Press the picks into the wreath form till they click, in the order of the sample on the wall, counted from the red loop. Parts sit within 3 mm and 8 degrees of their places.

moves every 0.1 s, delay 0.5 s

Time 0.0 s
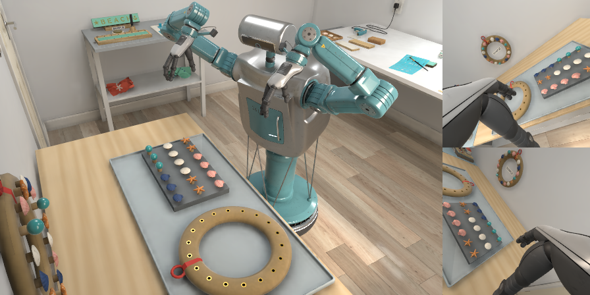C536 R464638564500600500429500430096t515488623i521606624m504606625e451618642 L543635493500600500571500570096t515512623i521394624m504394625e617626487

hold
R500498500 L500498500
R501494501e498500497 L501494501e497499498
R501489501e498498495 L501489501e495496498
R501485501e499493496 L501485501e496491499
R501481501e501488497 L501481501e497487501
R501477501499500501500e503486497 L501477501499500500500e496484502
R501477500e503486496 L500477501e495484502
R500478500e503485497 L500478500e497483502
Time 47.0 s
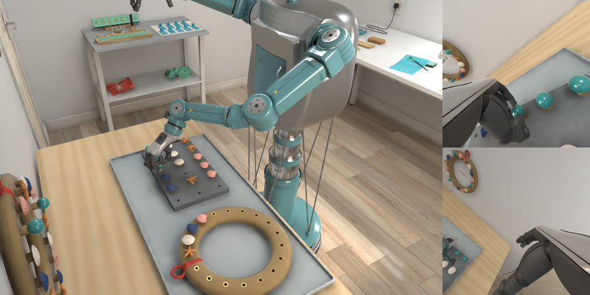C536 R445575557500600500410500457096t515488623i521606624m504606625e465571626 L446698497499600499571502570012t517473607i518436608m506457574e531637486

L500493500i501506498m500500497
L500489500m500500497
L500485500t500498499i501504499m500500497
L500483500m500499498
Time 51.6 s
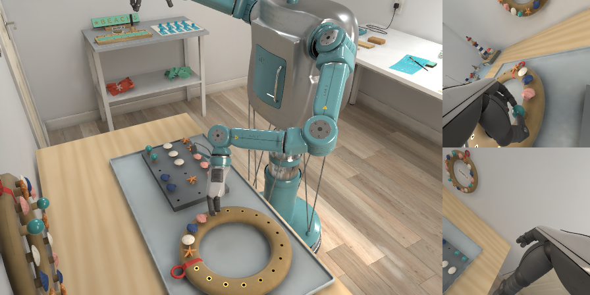C536 R445575557500600500410500457096t515488623i521606624m504606625e465571626 L495695441500600498508502600012t517472607i518436608m506455567e568637452

L502509501t501484493i503516492m500500499
L501505500t500494498i501506498m500501500
L500501500t500501500i500499500m500501501
L500500500t500502500
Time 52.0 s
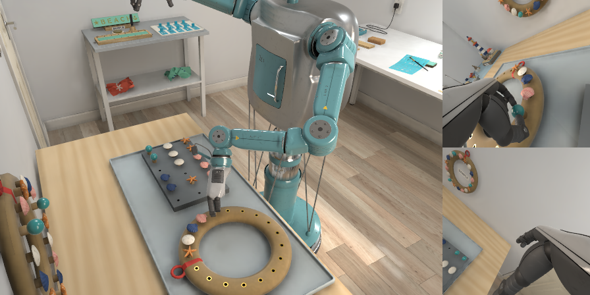C536 R445575558500600500410500457096t515488623i521606624m504606625e465571626 L495696441499600498508502600012t517472606i517435607m506455564e568638452

Lt500503500i500498500
Lt499503500i499497500
L499499500t499503500i499496500
L499497500m500500503
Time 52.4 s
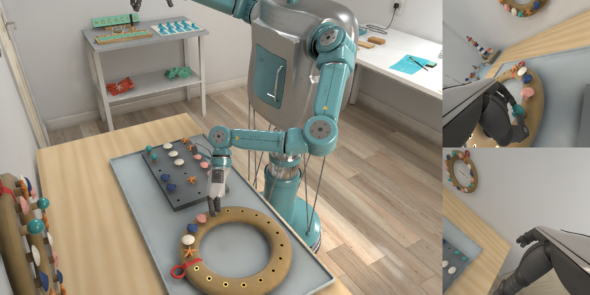C536 R445575558500600500410500457096t515488623i521606624m504606625e465571626 L495696441500600498508502600012t517472606i518435607m506456563e568638452

L499494500t500501500m500500506
L499490503500501500500i500499500m500500506
L496487509500503500500i500499500m500500506
L490491520500505500500m500500505e491498501
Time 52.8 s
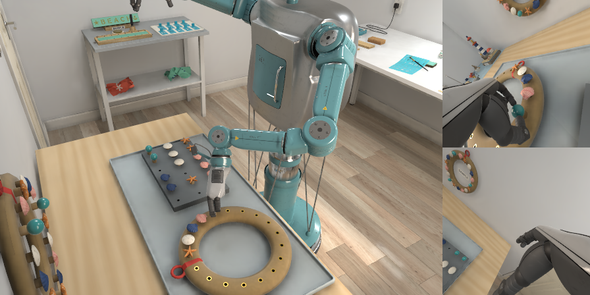C536 R445575557500600500410500457096t515488623i521606624m504606625e465571626 L495696441500600498508502600016t517475606i517433607m506456564e568638452

L484496530500507500500
L480499538500509500500
L478500544500510500500
L477500545500510500500
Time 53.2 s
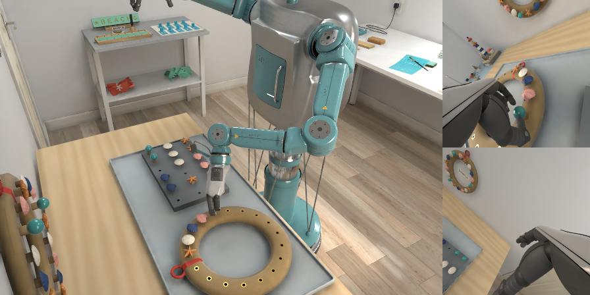C536 R445575557500600500410500457096t515488623i521606624m504606625e465571626 L494693442500600498509502600019t516477606i517430607m506456570e567637452

L478500544500510500500e476504517
L479500540500510500500
L482501534501509500500
L487503525501506500500
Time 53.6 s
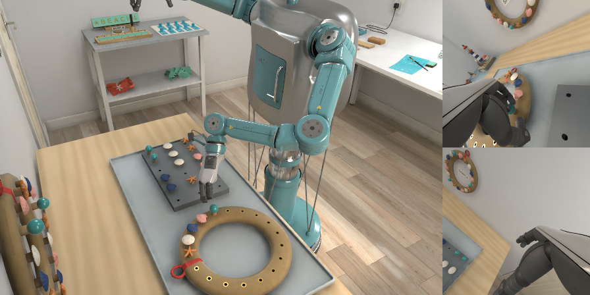C536 R445575557500600500410500457096t515488623i521606624m504606625e465571626 L487691456500600498520502598019t516477606i517430607m506456574e560639457

L492505516500504500500
L496505508
hold
hold
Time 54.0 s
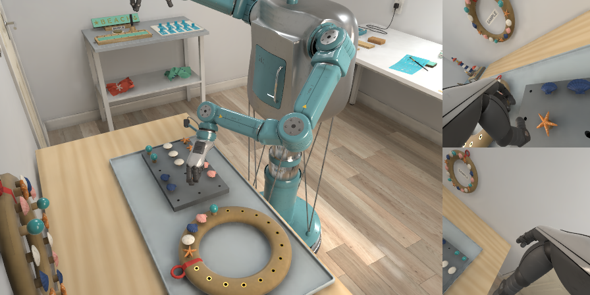C536 R445575557500600500410500457096t515488623i521606624m504606625e465571625 L477691476500600498536502593019t516477606i517430607m506456574e550641464

hold
L501506500t500499500i500501500
L501512500t501494499i501505499m500500498
L500515500t500499500i500501500m500501500
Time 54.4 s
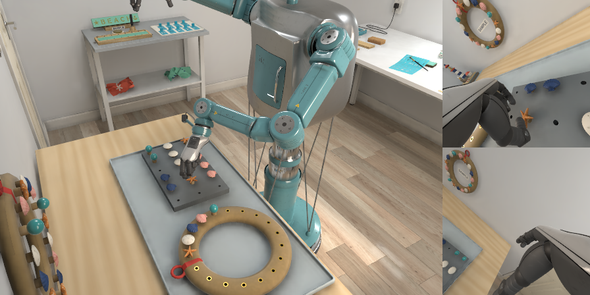C536 R445575557500600500410500457096t515488623i521606624m504606625e465571626 L475693480500600498539502592019t516477606i517430607m506456574e548642467

L500514500t501494498i501506498m500500499
L500511500t500501501i500499501m500500501
L500507499t500499500i500503500
L500504500t500502501i500498501
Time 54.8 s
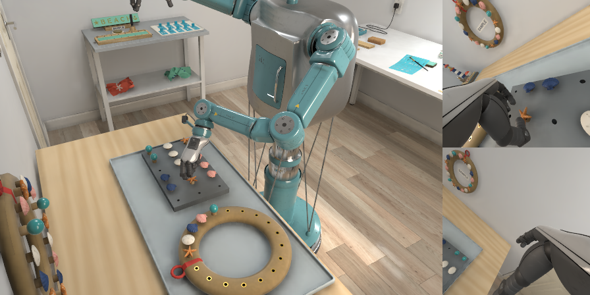C536 R445575557500600500410500457096t515488623i521606624m504606625e465571626 L475695480500600498539502592017t517475606i517431607m506456574e549643468

hold
hold
hold
Lt500498500i500503500
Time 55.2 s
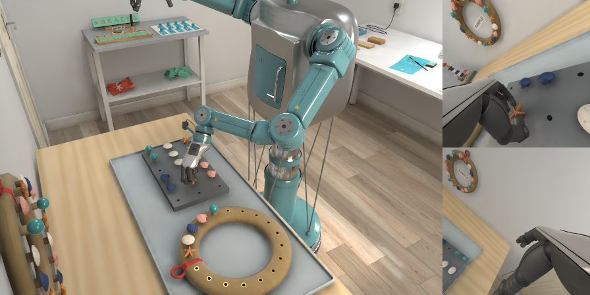C536 R445575557500600500410500457096t515488623i521606624m504606625e465571626 L475700480500600498539502592013t517473606i518433607m506456574e549644469

Lt500495500i500505500
hold
Li500505500
Li500505500
Lt500499500
Lt500502500i500501500
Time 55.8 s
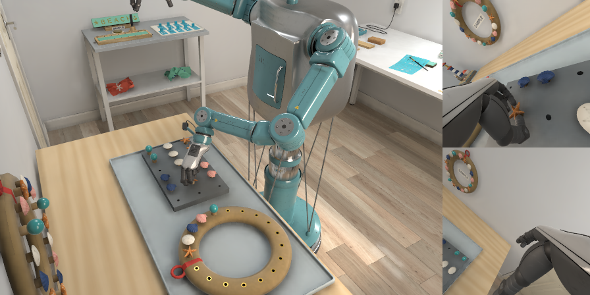C536 R445575557500600500410500457096t515488623i521606624m504606625e465571626 L475700480500600498539502592013t517473606i518434608m506456574e549644469

Lt501498498i501502498m500500499
Lt501495497i501505497m500500497
Li501506497
L500499500t500494498i501507497m500500497
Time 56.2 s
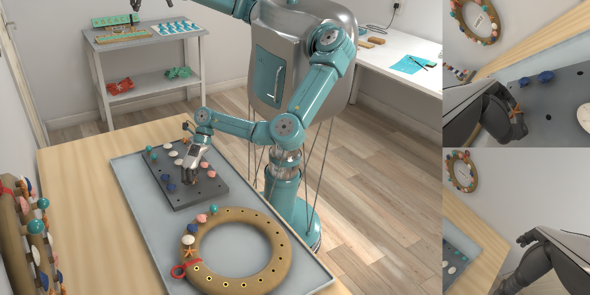C536 R445575557500600500410500457096t515488623i521606624m504606625e465571626 L475700480499600498539502592006t517469606i518439608m506456574e549644469

L500498500m500500497
L500496500t500494497i501508497m500500497
L500492500t500493497m500500497
L500489500e498493495
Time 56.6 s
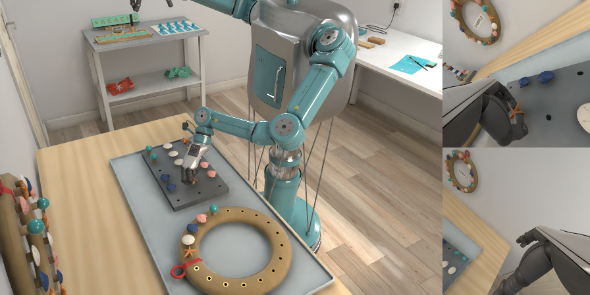C536 R445575557500600500410500457096t515488623i521606624m504606625e465571626 L475700480500600498539502592005t518468606i518440607m506456572e549644469

L500485499m500500497
L500483499
L500489500m500500497
hold
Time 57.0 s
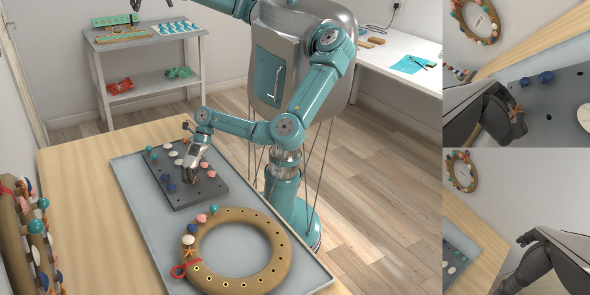C536 R445575557500600500410500457096t515488623i521606624m504606625e465571626 L475699480500600498539502592005t518468607i518440608m507456568e549644468

hold
Lm500499499
L500499500
L504494495
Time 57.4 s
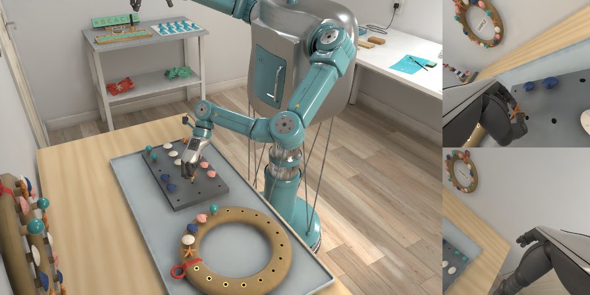C536 R445575557500600500410500457096t515488623i521606624m504606625e465571626 L475693480499600498539502592005t518468607i518441608m507456565e548641467

L509489489501501499500
L517490480502501498500
L523493472502500497500
L529497464503500497500
L532499460503501497500e537487472
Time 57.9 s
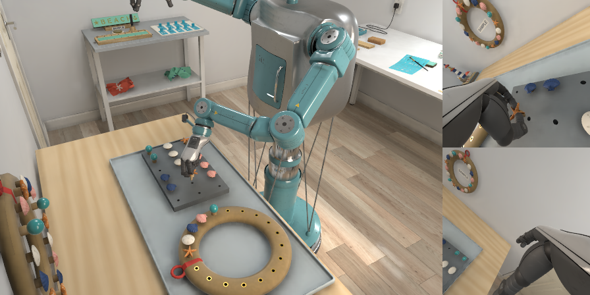C536 R445575557500600500410500457096t515488623i521606624m504606625e465571626 L476691480499600498539502592005t518468607i518441608m507455563e549641466

L534500459503501497500e539484474
L533500459503500497500e538484478
L530502463503500497500e534485483
L525504469502501497500
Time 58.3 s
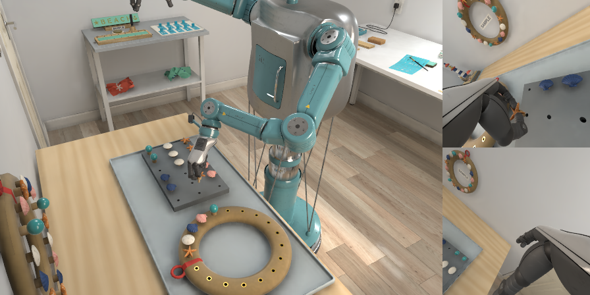C536 R445575557500600500410500457096t515488623i521606624m504606625e465571626 L485688468503600502540497592005t518468607i518441608m507455563e559638457

L517507479501501498500
L511510488
L505507494
hold
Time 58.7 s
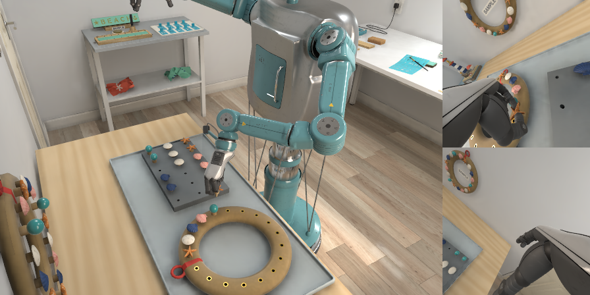C536 R445575557500600500410500457096t515488623i521606624m504606625e465571626 L499688451507600506540491591005t518468607i518441608m507455563e575632447

hold
hold
hold
L500504501
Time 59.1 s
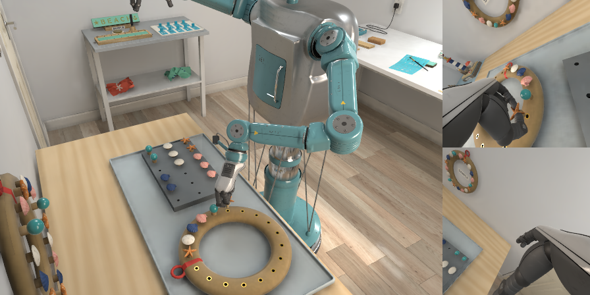C536 R445575557500600500410500457096t515488623i521606624m504606625e465571626 L505691444509599507541490591005t518468607i518441608m507455563e581630445

L500508501
L500510501
L500510500
L500510500
L500510500
L501512501
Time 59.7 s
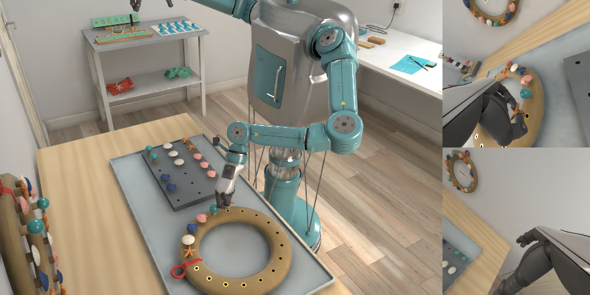C536 R445575557500600500410500457096t515488623i521606624m504606625e465571626 L505693445509599507541490591005t518468607i518441608m507455563e581631445

L502512501
L502511501
hold
hold
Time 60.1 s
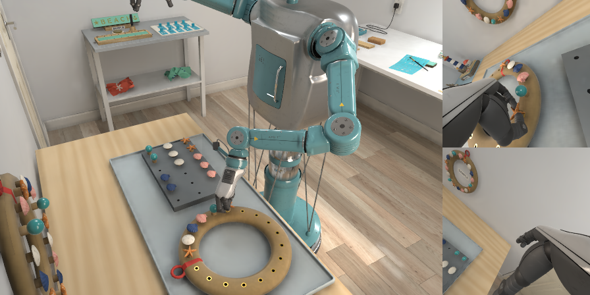C536 R445575557500600500410500457096t515488623i521606624m504606625e465571626 L505697445509599507541490591005t518468607i518441608m507455563e581632446

hold
L501505500t500496499i501506498
L500501500t500499500i500502500
L500500500t500501500i500499500
Lt500502500
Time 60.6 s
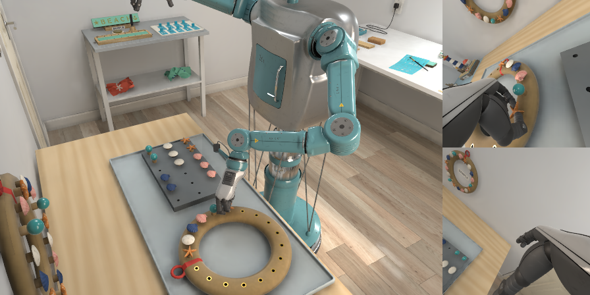C536 R446575558500600500410500457096t515488623i521606624m504606625e465571626 L505699445508599507541490591004t518467605i518440607m507455563e581633447

Lt500503500i500498499
L500500501t500503501i500498500
L500498501t499506500i499493500m500500502
L499494501t499510501i498487500m500501506
L498488502t499510502i498487500m500500506
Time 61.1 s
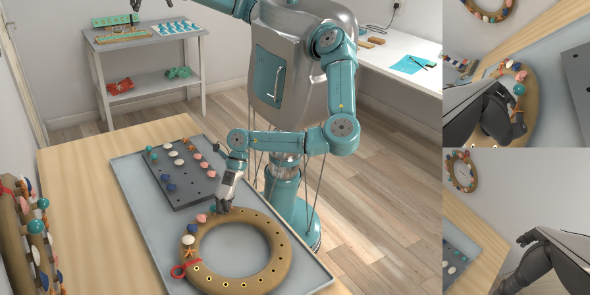C536 R445575557500600500410500457096t515488623i521606624m504606625e465571626 L504698445509599507541490591006t518468606i518439608m507455563e581633447

L496484505t499506500i499493500m500500506
L489483515500501501500m500500505
L482485526499502501500m500501504e481502504
L476491534498503502500i500501500m500501503e473507509
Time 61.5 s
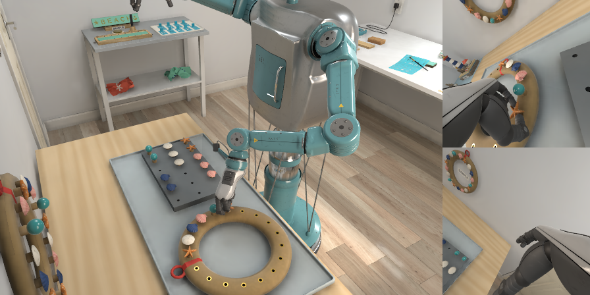C536 R445575557500600500410500457096t515488623i521606624m504606625e465571626 L504697445509599507541490591016t517475606i517432607m507456565e580633446

L472496539498503502500e468512515
L471499542499503502500e466514519
L471500542499503502500e465512521
L471500542498503502500
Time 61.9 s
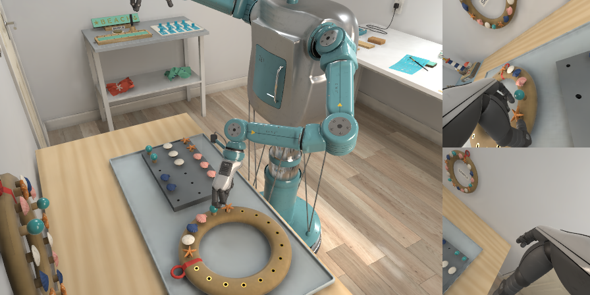C536 R445575557500600500410500457096t515488623i521606624m504606625e465571626 L500691452508599506542491590026t516481606i516424607m507456572e576632447

L470500542498503502500
L471500543499503502500
L471500543499503502500
L471500542498503503500e468501531
